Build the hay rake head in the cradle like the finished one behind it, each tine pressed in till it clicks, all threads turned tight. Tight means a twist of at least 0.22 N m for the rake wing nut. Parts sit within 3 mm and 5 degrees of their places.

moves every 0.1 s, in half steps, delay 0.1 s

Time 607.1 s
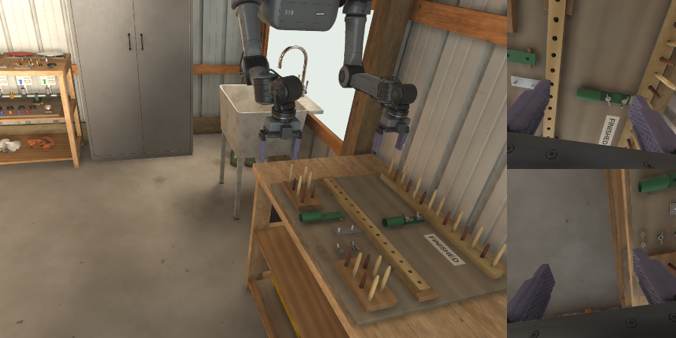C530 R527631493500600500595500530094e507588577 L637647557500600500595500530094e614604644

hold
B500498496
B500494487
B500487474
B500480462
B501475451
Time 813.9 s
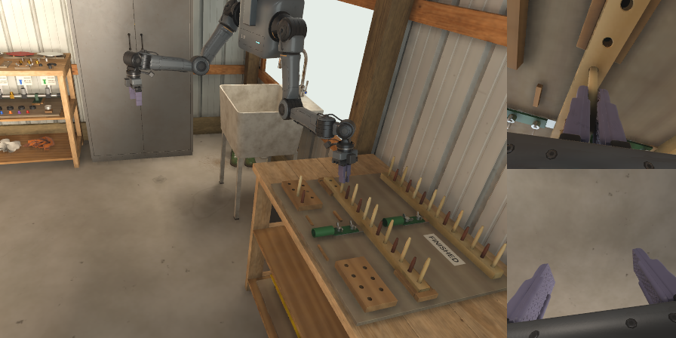C530 R360676702500600500554500416094e436633743 L608691565513597478587500549011e553648649

hold
hold
L500498500
L500482500
L500462500
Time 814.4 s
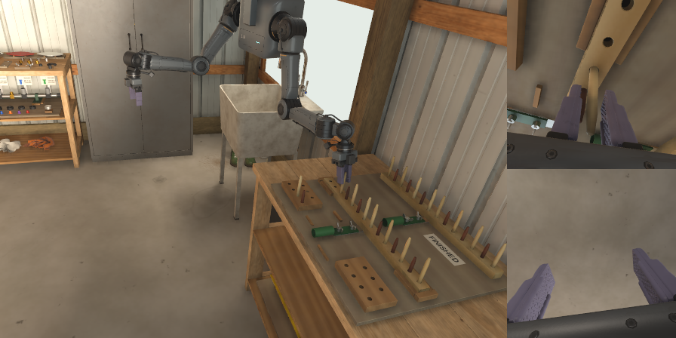C530 R360676702500600500554500416094e436633743 L607691565513597477587500549026e552648649

L500438500
L496426499
L479446488
L455476477
L427506467
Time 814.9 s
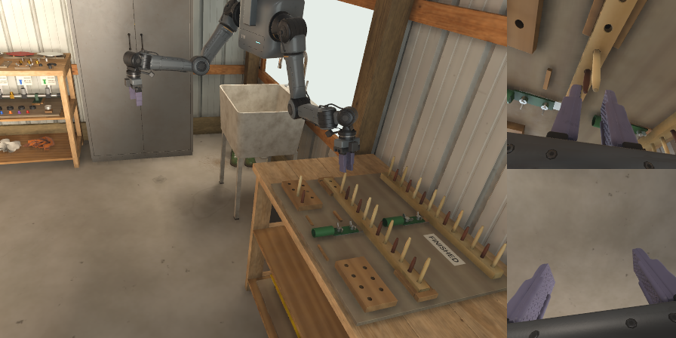C530 R360676702500600500554500416094e436633743 L606677564513596477587499549026e565647652

L411526459
L400534455
L398536454
L400536453
L406532455e457494461
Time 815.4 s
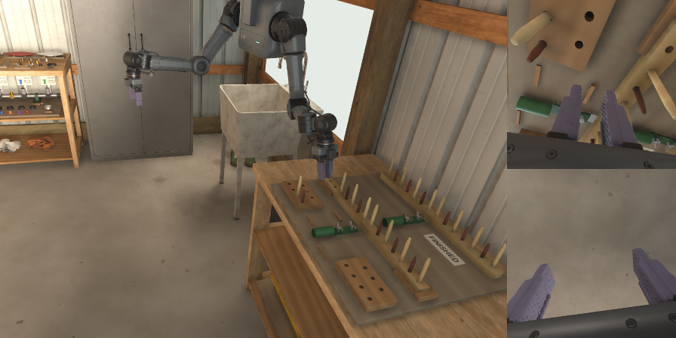C530 R360676701500600500554500416094e436633743 L581683553513597478587499549026e561647647

L427522467
L453514478
L479508492
L494502498
hold
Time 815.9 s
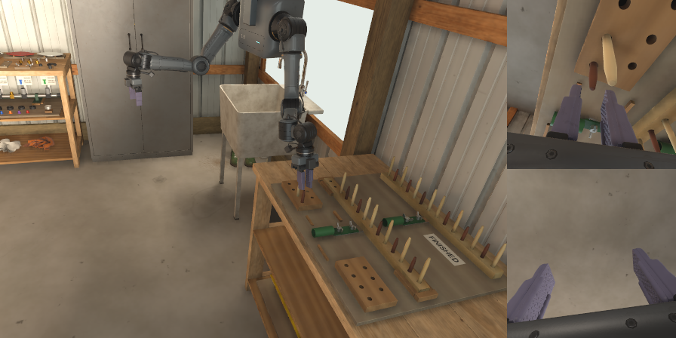C530 R360676702500600500554500416094e436633743 L564689545513597478587500549026e553646640

hold
L502516501
L502532501
L499536502
L500530500500500500474
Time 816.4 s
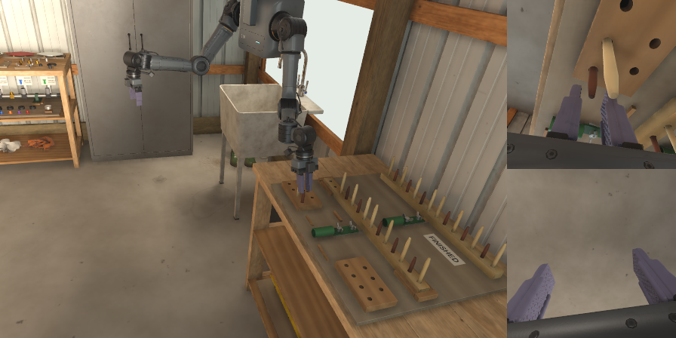C530 R360676702500600500554500416094e436633743 L564693545513597478587500549026e550646641

L500516500
L500504500
hold
hold
hold
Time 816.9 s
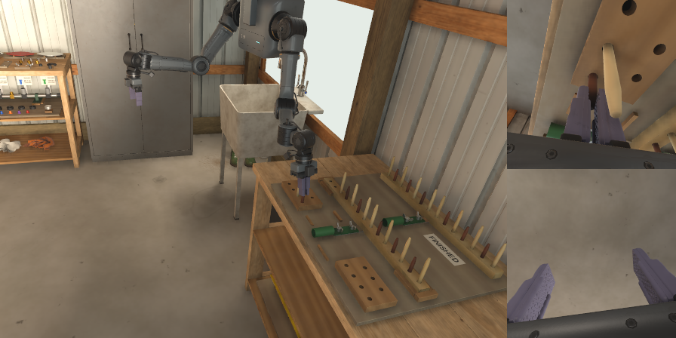C530 R360676701500600500554500416094e436633743 L564696545513597477587500549010e546646641

L500496500
L500480500
L502460501
L508438501
L516428504
L541450515
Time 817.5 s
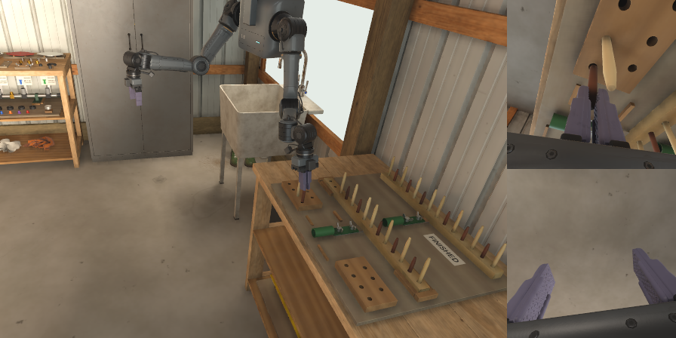C530 R359676702500600500554500416094e436633743 L565688545513596477587500549010e554646641

L567478531
L582494556
L588496573
L591496583
L589496582e508510558
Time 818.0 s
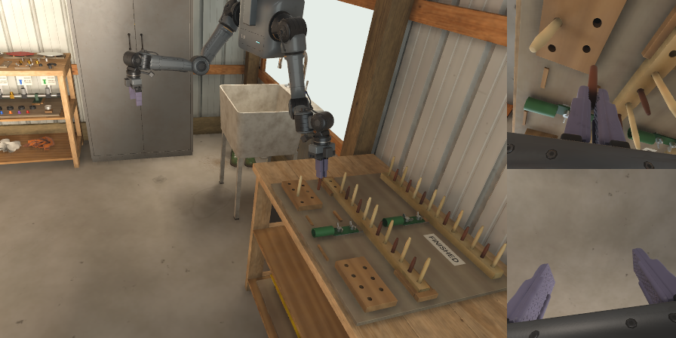C530 R360676701500600500554500416094e436633743 L583680557513597477587500549010e564647650

L581498575e502508548
L570500564e495506537
L546508543
L522518521
L508518507
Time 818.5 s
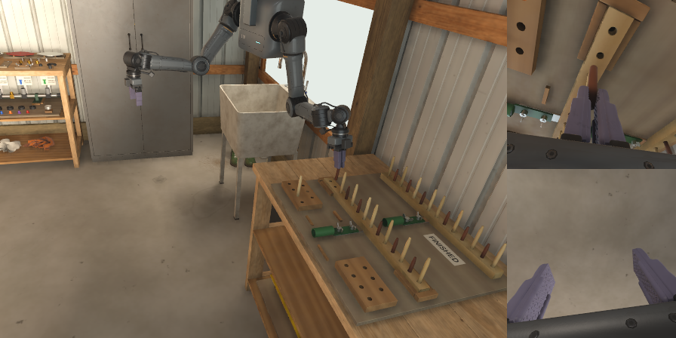C530 R360676702500600500554500416094e436633743 L603680575513597477587500549010e562649662

L502510501
hold
hold
hold
hold
L500510500
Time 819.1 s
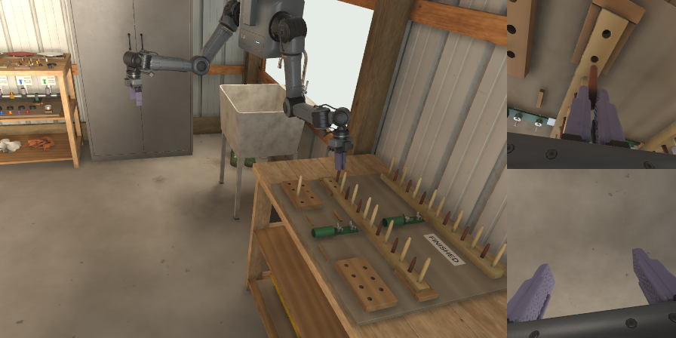C530 R360676702500600500554500416094e436633743 L604683576513597477587500549010e559649662

L502520501
L499524502
L500522500
L500522500
L500522500
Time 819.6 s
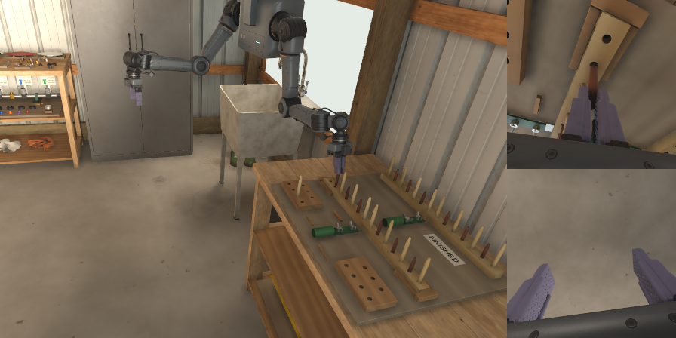C530 R360676702500600500554500416094e436633743 L604688576513597478587500549010e554650660

L498524499
L497530501
L499532502
L499530504
L496524505
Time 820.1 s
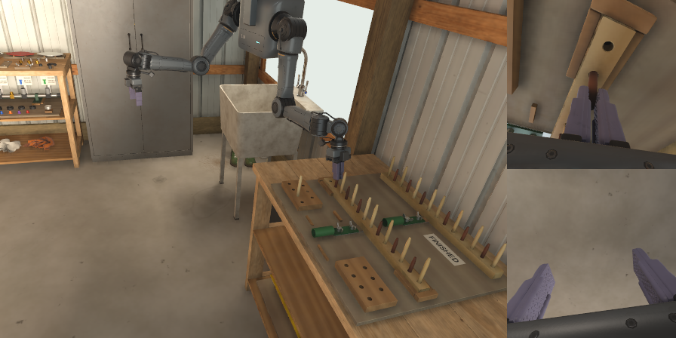C530 R360676701500600500554500416094e436633743 L604694576513596477587500549010e546650657

L496522505
L499506504
L499492502
L500488500
hold
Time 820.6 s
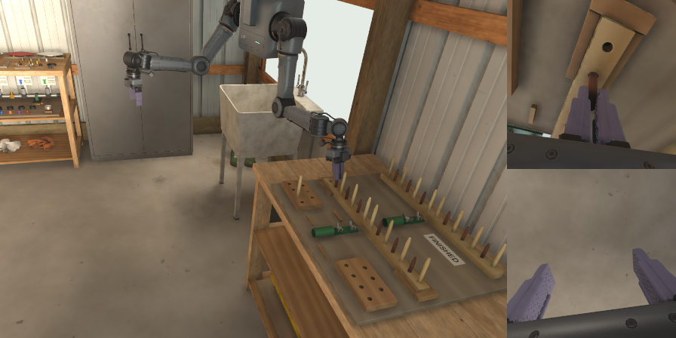C530 R360676702500600500554500416094e436633743 L604694576513597477587500549010e546650657

hold
hold
L500500500
L499506502500500500516
L499504502
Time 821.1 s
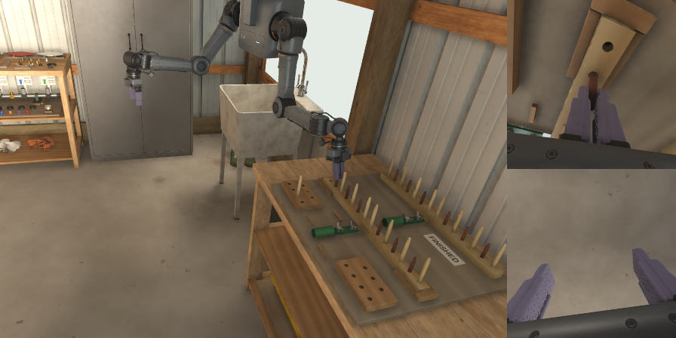C530 R360676701500600500554500416094e436633743 L604694576513597477587500549010e547650657

hold
hold
hold
hold
L500498500
L500482500
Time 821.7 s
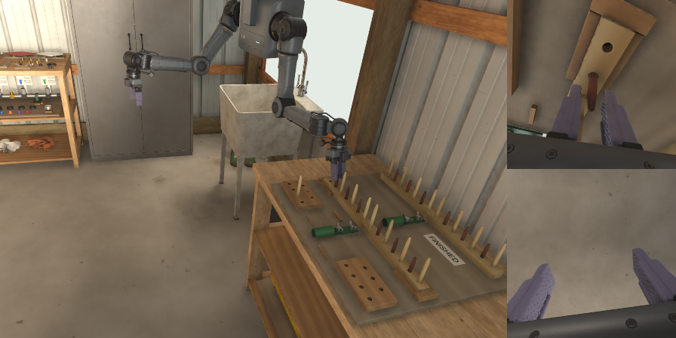C530 R360676702500600500554500416094e436633743 L604695577513597477587500549026e546650657

L499462497
L486448491
L466448483
L434464470
L410480456
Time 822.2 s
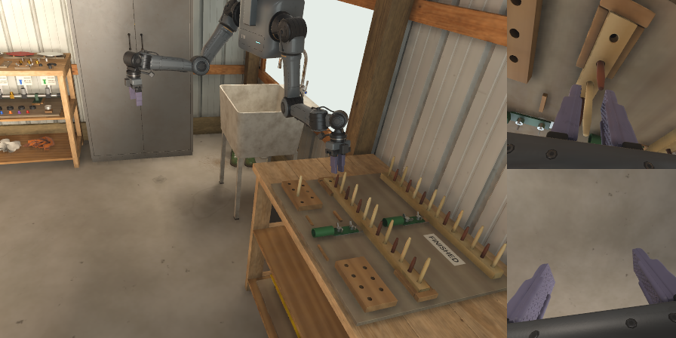C530 R360676702500600500554500416094e436633743 L600684575513597477587500549026e559650662

L396488451e539488474
L393488450e534486459
L395488449e523486449
L401488451
L425490462
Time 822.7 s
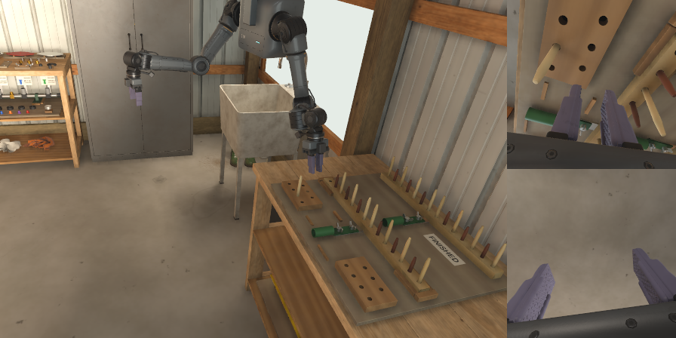C530 R360676701500600500554500416094e436633743 L573680561513597478587499549026e570646654

L451494476
L476496489
hold
hold
hold
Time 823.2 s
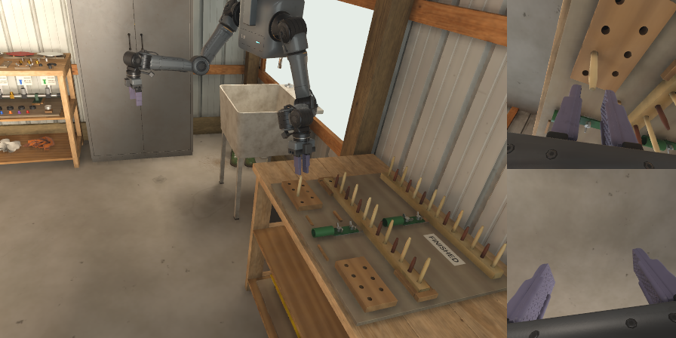C530 R360676701500600500554500416094e436633743 L561679556513597478587500549026e570644647

L500516500
L500534500
L498550499
L500558500
L500550500
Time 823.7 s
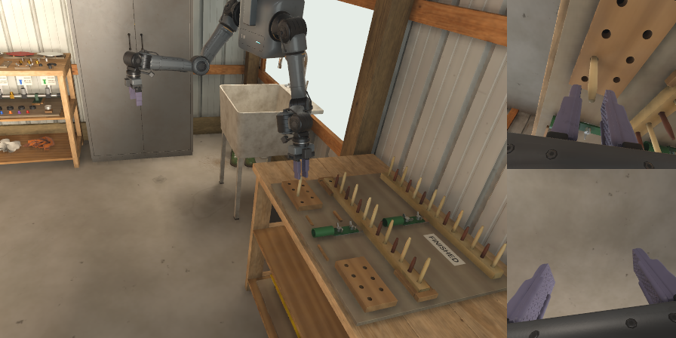C530 R360676702500600500554500416094e436633743 L561685555513597478587500549026e562647649

L500534500500500500474
L500514500
hold
hold
L500500500
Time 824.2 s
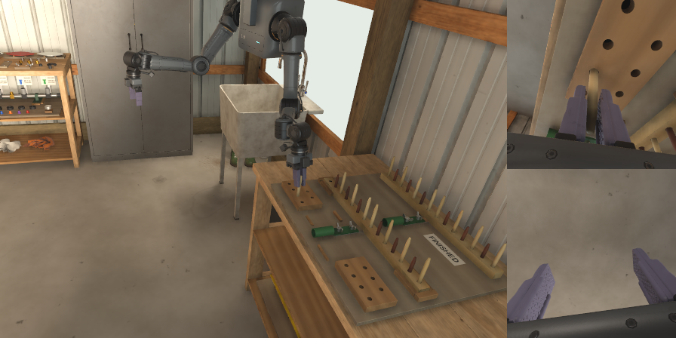C530 R360676701500600500554500416094e436633743 L561693555513597478587500549012e553649651

hold
L500498500
L500480500
L502460501
L506438500
L514428503
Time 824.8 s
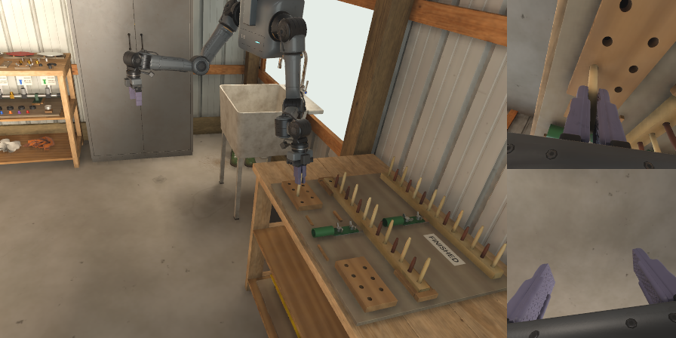C530 R360676702500600500554500416094e436633743 L561689556513597477587500549011e559648650

L541450515
L567480531e530498528
L584498556e514506554
L590506574e505510572
L590508580
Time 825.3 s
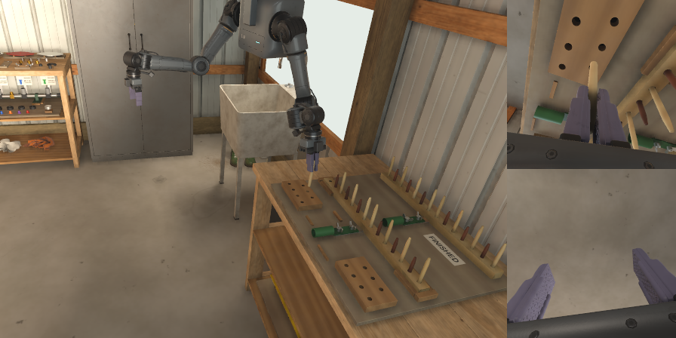C530 R360676701500600500554500416094e436633743 L574678563512597477587501549011e571646655

L587508581
L583508575
L571510567
L548516543
L524520522
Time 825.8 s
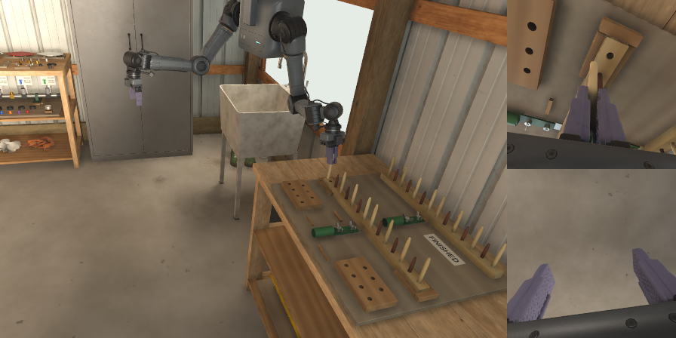C530 R360676702500600500554500416094e436633743 L597680584512597477587501549011e564649672

L508516507
L502510501
L501506498
hold
hold
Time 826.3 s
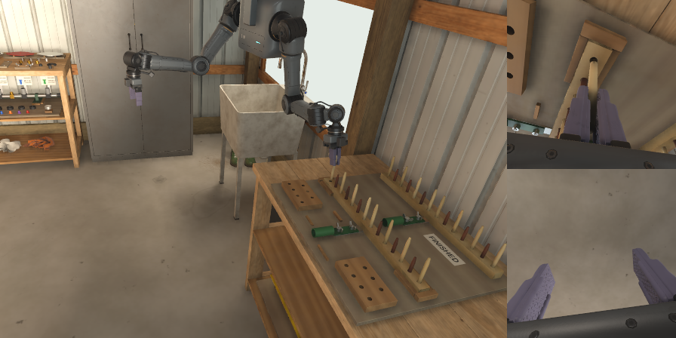C530 R360676702500600500554500416094e436633743 L601684587513597478587500549011e558650672

hold
hold
L500504500
L498508499
L498514499
L500518500
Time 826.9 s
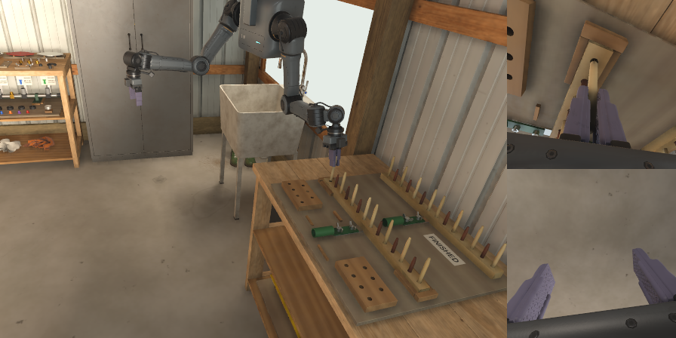C530 R360676702500600500554500416094e436633743 L600685587513597478587500549011e557650671

L500526500
L500530500
L497530501
L497530503
L496524505
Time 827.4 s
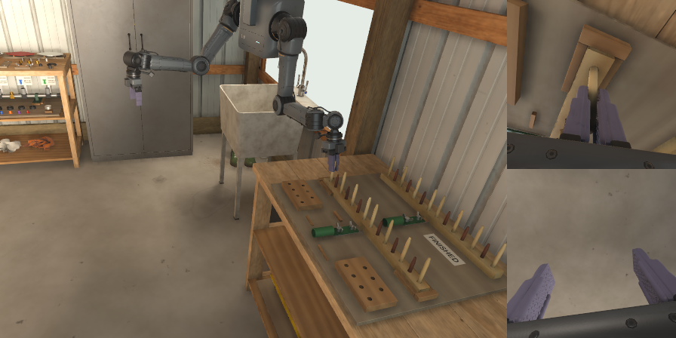C530 R360676701500600500554500416094e436633743 L601691587513597477587500549011e548651668

L496520505
L497504503
L499490502
L500486500
hold
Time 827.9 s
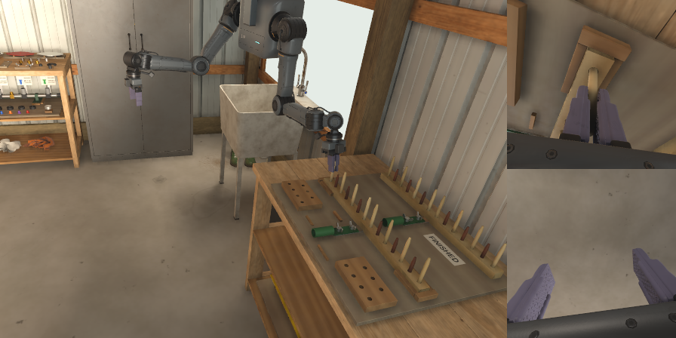C530 R360676702500600500554500416094e436633743 L601691587513597478587500549011e547651667

hold
L500494500
L500496500
L500502500
L500506500498500499515
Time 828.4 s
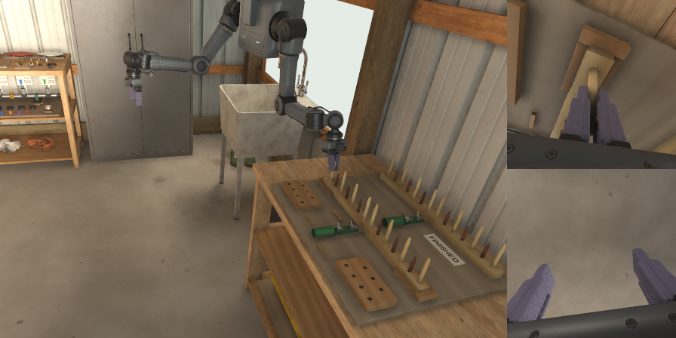C530 R360676701500600500554500416094e436633743 L601691587513597478587500549011e550651668

L498504499
hold
L500500500
hold
hold
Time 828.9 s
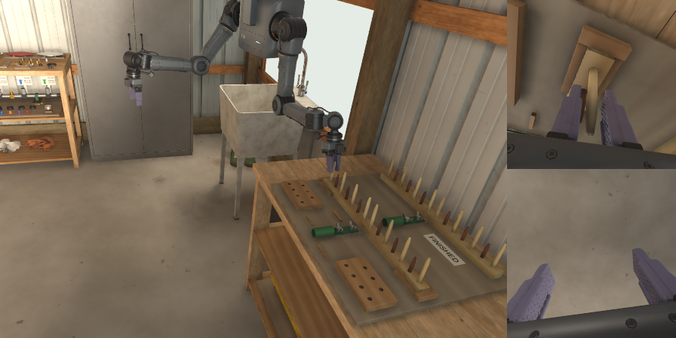C530 R360676701500600500554500416094e436633743 L601692587513597478587500549026e547651667

hold
hold
Le490500509
Le484500513
Le484500513
hold
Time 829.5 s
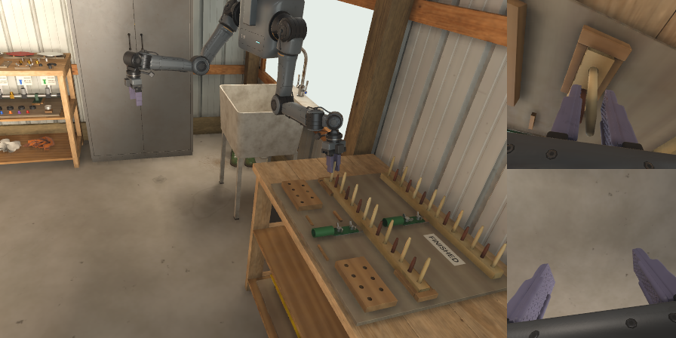C530 R360676702500600500554500416094e436633743 L601692587513597478587500549026e545651669

Le484500509
hold
Le485500507
hold
L499492502
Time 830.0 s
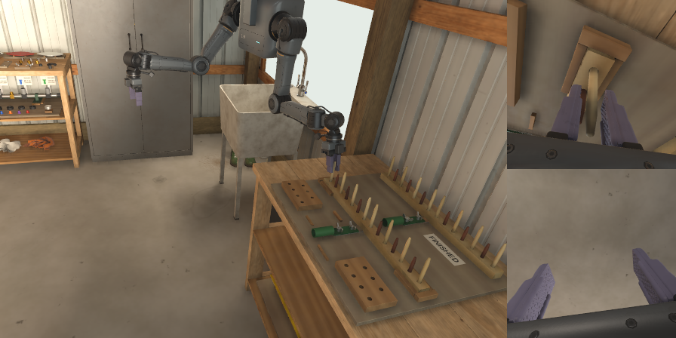C530 R360676702500600500554500416094e436633743 L601692587513597478587500549026e542651672

L498474499e499500502
L501452498e509502499
L500430500e525502496
L488424487e531500492
L467440467
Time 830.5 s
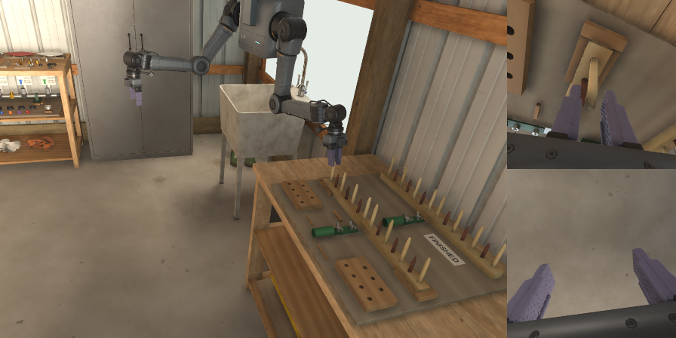C530 R360676702500600500554500416094e436633743 L600682587513597478587500549026e545651672

L446458450
L431464438
L435470440
L453480455
L472490473
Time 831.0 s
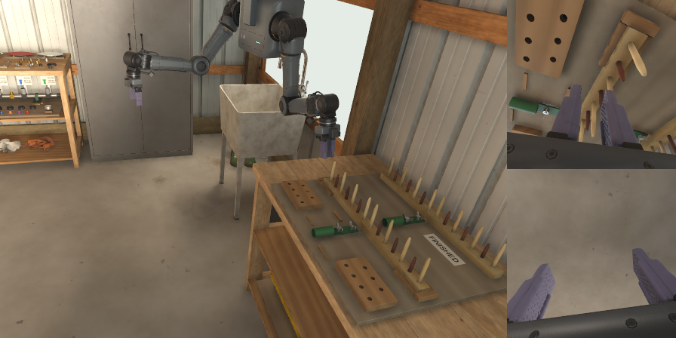C530 R360676701500600500554500416094e436633743 L586669574514597478587499549026e556650667

L487496489
hold
hold
hold
hold
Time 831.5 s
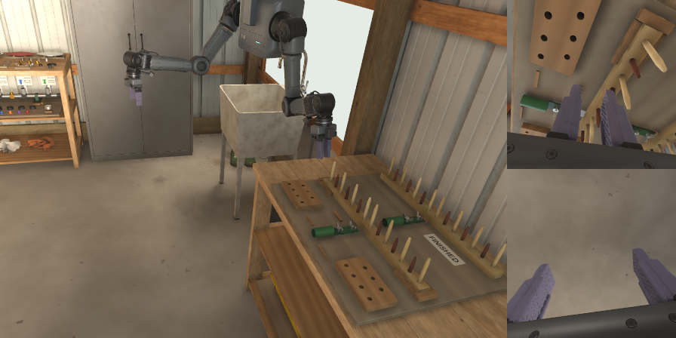C530 R360676702500600500554500416094e436633743 L582667570513597478587500549026e558650664

hold
hold
hold
hold
hold
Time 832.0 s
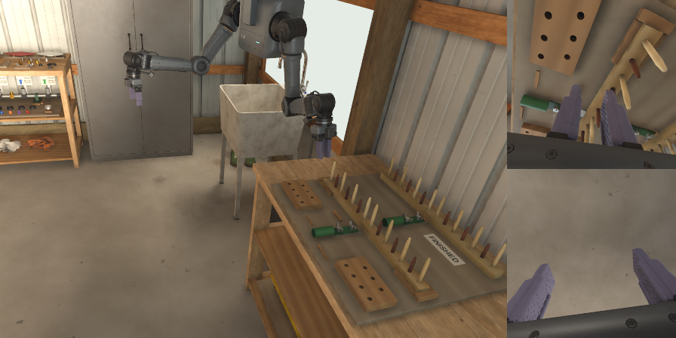C530 R360676702500600500554500416094e436633743 L583667570513597477587500549026e558650664

hold
hold
hold
hold
hold
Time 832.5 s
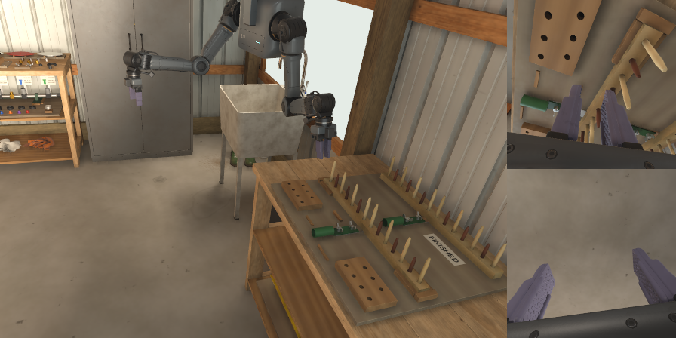C530 R360676701500600500554500416094e436633743 L583667570513597477587500549026e558650664

done
